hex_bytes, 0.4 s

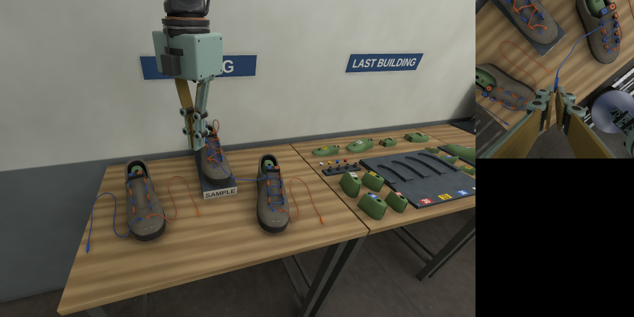R -97 277 485, 0 100 -1, 83 -1 -56, 5. Camera 585, 2 56 83, 100 -3 0

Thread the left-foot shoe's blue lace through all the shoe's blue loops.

7E48AAE707FF8023D7FFF
